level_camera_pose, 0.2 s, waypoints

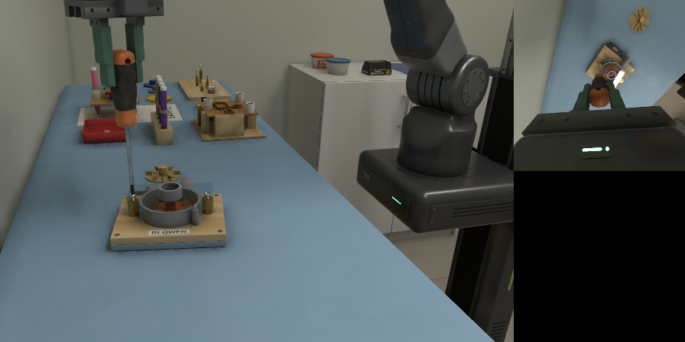R -173 124 616, 0 100 -1, 68 0 74, 31. Base. Camera 1172, 1 38 92, 100 -3 0
R457531404500600499568500574031 B500500500

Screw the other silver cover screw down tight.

R457533404500600499581500559021
